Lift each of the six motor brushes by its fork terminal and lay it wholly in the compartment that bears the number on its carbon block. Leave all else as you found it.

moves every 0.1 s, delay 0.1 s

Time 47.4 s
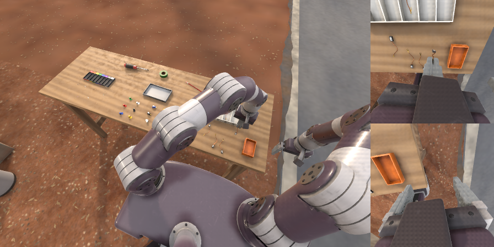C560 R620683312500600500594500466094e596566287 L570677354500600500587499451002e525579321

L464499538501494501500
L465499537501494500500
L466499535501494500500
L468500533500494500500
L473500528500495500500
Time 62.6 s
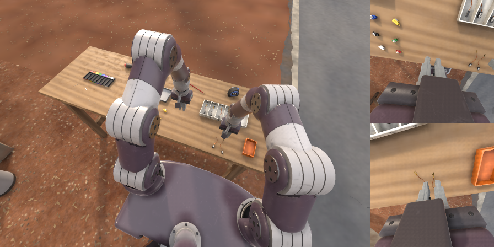C560 R556694345500600500594500465015e556577310 L495667372501600501594500465012e482556329

L497498498
hold
hold
hold
hold
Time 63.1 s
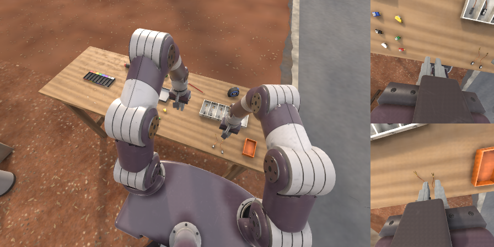C560 R556694345500600500594500465015e556577310 L494666372500600500594500465012e482555329

L501499498
hold
hold
hold
R500512500
R500525500
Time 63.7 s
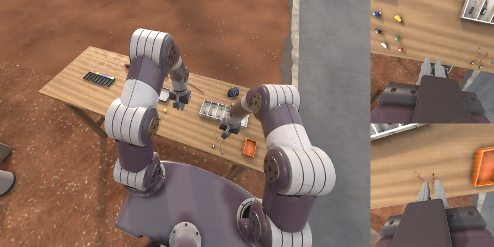C560 R556696345500600500594500465015e556578311 L494666371500600500594500465012e482555329

R501530499
R501527500
R501519499
R500510499
R500506499
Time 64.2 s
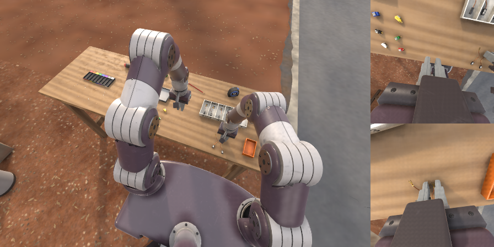C560 R556708345500600499594500465015e556588314 L494666371500600500594500465012e482555329

R500505499
R500503499
hold
hold
hold
R500501499500501500497
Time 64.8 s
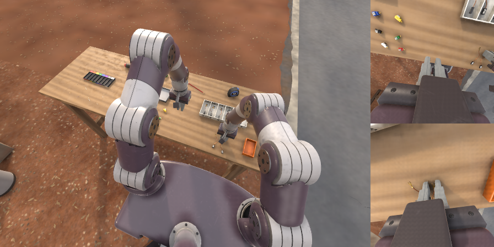C560 R556709345500600500594500465015e556590315 L494666372500600500594500465012e482555329

hold
R500500498500500500497
hold
R500500499500500500497
hold
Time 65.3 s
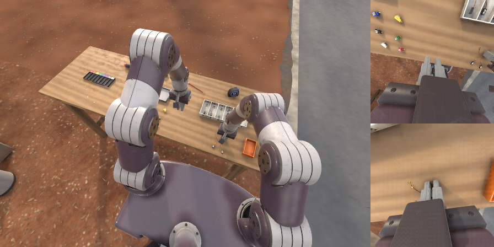C560 R556709345500600500594500465005e556589315 L494666371500600500594500465012e482555329

hold
hold
R500489496501500500500
R499476491501500500507
R496464482502500499500
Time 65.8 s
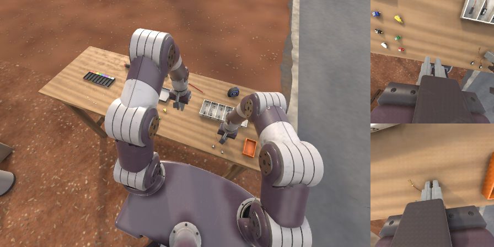C560 R556706344500600501594500465005e556588314 L494666371500600500594500465012e482555328

R494459473502500499500
R494459467502499499500
R494461467502499499500
R500462485502500499500
R508464507502500498500
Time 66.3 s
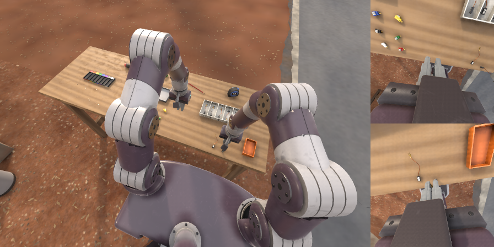C560 R553685330502600507594501466005e554566301 L494666372500600500594500465012e482555329

R515478529502499498500
R521492544503499499500
R523499548503500499500
R524499549504500498500
R524499549504499498500
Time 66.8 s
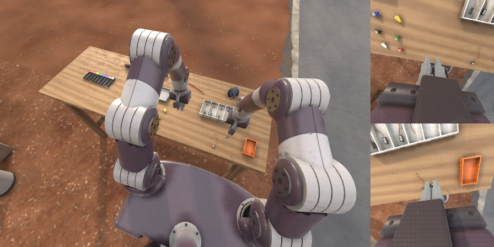C560 R562678349504599511594500466005e558563301 L494666371500600500594500465012e482555329

R523499549504499498500
R523499549505500498500
R523499548505500498500
R523499547504500499500
R522499545504499499500
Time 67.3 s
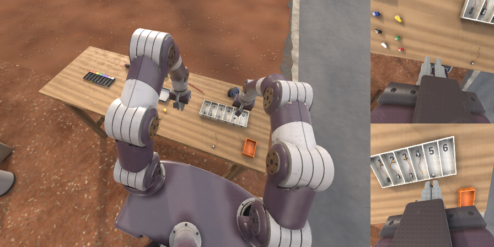C560 R575678379506598517594500467005e565579314 L494666371500600500594500465012e482555329

R518500538504499499500
R514499531503500498500
R511499521
R507499513502500499500
R503499506
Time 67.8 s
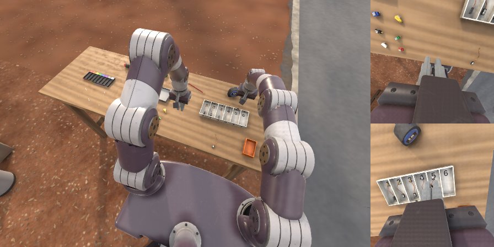C560 R582678394507598520595500467005e568593320 L494666371500600500594500465012e482555328

R501499501
hold
hold
hold
hold
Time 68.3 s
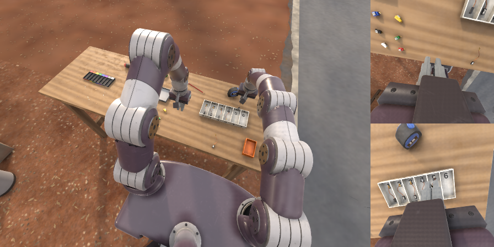C560 R583678395508597521595500467005e568593320 L494666371500600500594500465012e482555328

hold
hold
R500511499
R499522499
R499525498
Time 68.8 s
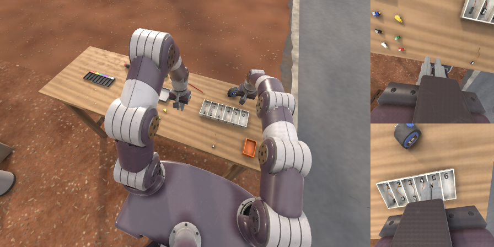C560 R583681395508598521595500467005e569595321 L494666371500600500594500465012e482555329

R498520495
R496514486498500501500
R493507479495500502500
R491508475493500503500
R491512473492500503500
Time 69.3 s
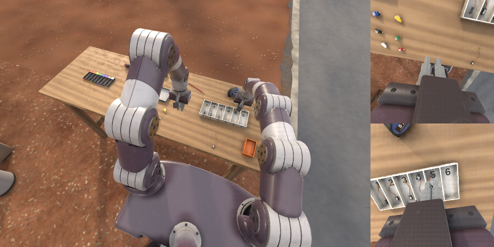C560 R580691387505599515595500467005e568598320 L494666371500600500594500465012e482555329

R492516475492500503500
R493519479493500503500
R495522484493500503500
R496524488493500502500
R498523493
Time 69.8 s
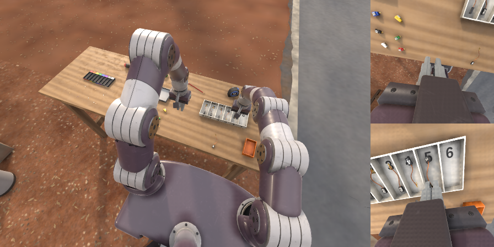C560 R576702377500600500595500467005e568605321 L494666371500600500594500465012e482555329

R499520497
R500511498
hold
hold
hold
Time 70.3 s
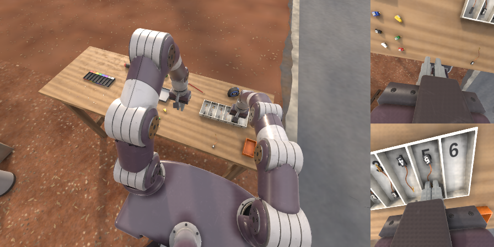C560 R576708377501600500595500467005e568609322 L494666371500600500594500465012e482555329

hold
hold
hold
hold
R500500499500500501510
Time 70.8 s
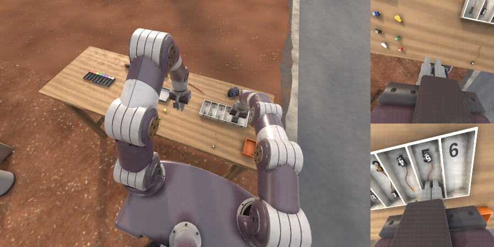C560 R576708377500600500595500467005e568609321 L494666371500600500594500465012e482555329

R500500499500500501506
R500500499500500500500
hold
R500493499
R500483499500499500500
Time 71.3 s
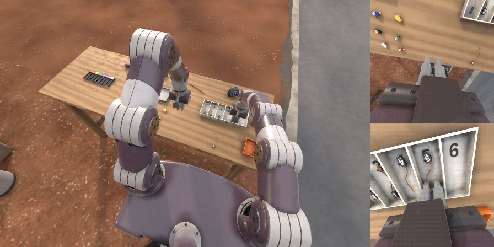C560 R576707377500600500595500467011e568609321 L494666371500600500594500465012e482555329

R497471497500497500500
R491462493500494500500
R481468485500491500500
R469483476500491500500
R461496470499491500503
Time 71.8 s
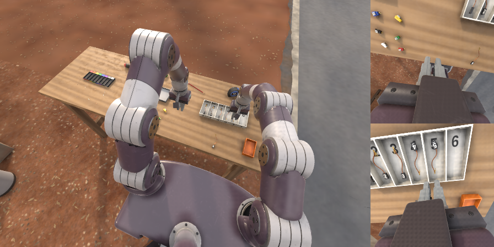C560 R570693372500600501597500477011e566594319 L494666371500600500594500465012e482555329

R459500469499491500500
R460500470499492500500
R461500470499493501500
R469500475499494501500
R478500482500495500500
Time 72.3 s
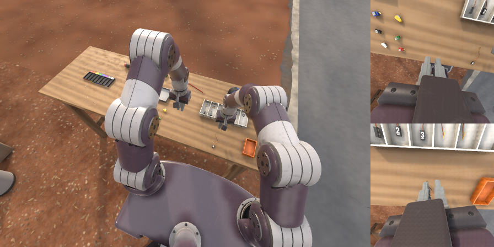C560 R550693356500600500600500492014e553582314 L494666371500600500594500465012e482555329

R487500489500497500500
hold
R499500498
hold
hold
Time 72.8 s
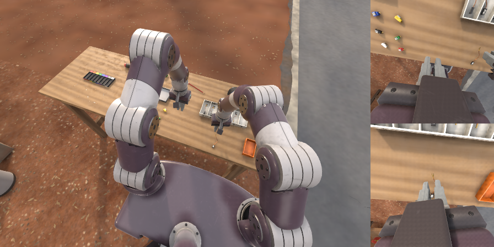C560 R545694353500600500600500495014e549580312 L494666371500600500594500465012e482555329

R500513499500501500500
R500528499500503500500
R500531499500504501500
R501526499
R501519498501502500500
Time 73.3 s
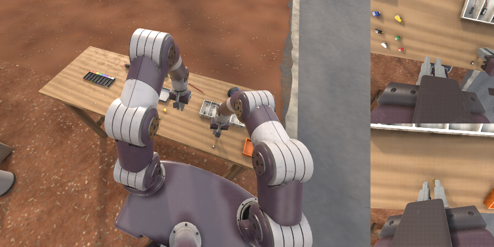C560 R545705353500600499600500491014e549588315 L494666371500600500594500465012e482555329

R500512498
hold
R500500499
R500500499500500500497
hold
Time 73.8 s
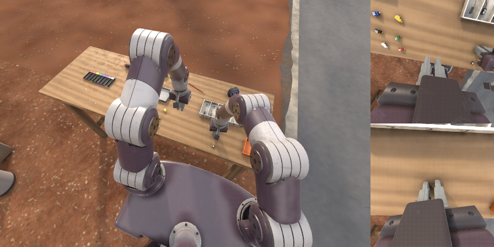C560 R545709353500600500599500490014e549593317 L494666371500600500594500465012e482555329

R500500499500500500497
hold
R500500499500500500497
hold
hold
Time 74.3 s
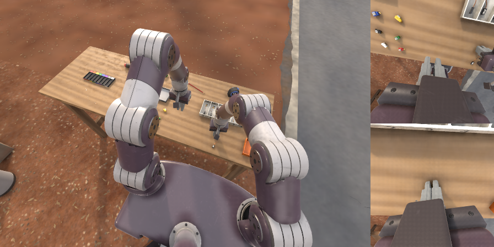C560 R545709353500600500599500490005e549593317 L494666371500600500594500465012e482555329

hold
hold
R501500499500500500507
hold
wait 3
R499488496501500500500
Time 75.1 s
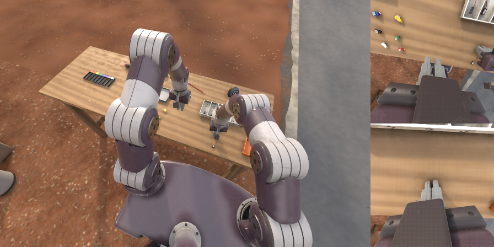C560 R545709353500600500600500490005e549593317 L494666371500600500594500465012e482555329

R498475491501501500500
R495463482502502500500
R492458473502503499500
R489457467502503499500
R491459468502503500500
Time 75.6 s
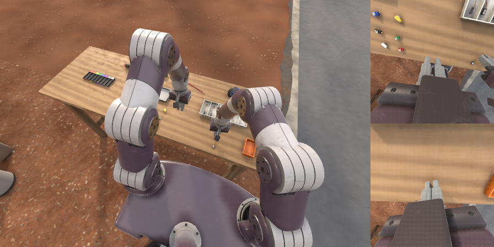C560 R543695346501600504599500487005e547578309 L494666371500600500594500465012e482555328

R503462486502504500500
R517467507502504499500
R530481525502504499500
R538493535503504499500
R540499538503503499500
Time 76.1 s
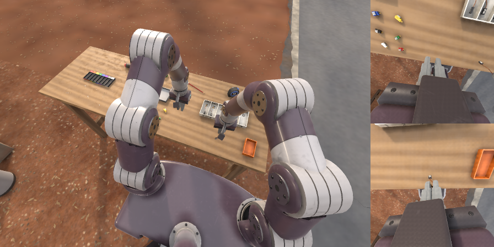C560 R550678346502600509598500480005e553564303 L494666372500600500594500465012e482555329

R540499539504503499500
R541498539504504498500
R541498538504504498500
R540499538504503498500
R540500538504503498500
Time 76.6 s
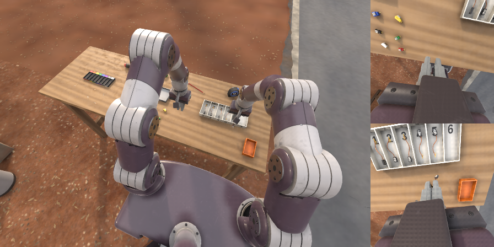C560 R569678365503599513597500474005e563572309 L494666371500600500594500465012e482555329

R540499537504503499500
R538499536504503499500
R533499531503503499500
R526499524503502499500
R518499517503501499500
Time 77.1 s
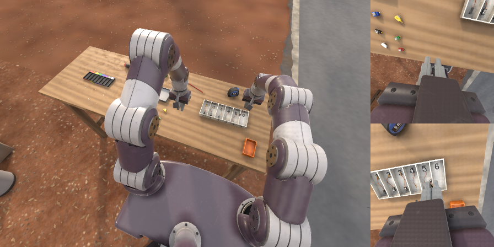C560 R590678386505598518595500468005e574589317 L494666371500600500594500465012e482555328

R511499511502501499500
R506499505501501499500
hold
hold
hold
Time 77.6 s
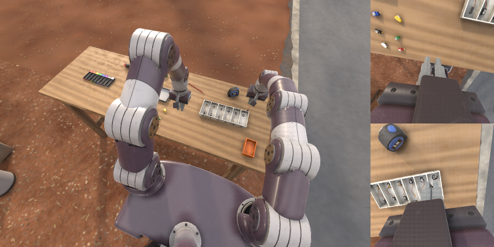C560 R594678391507598520595500467005e575592318 L494666371500600500594500465012e482555328

hold
hold
hold
hold
hold
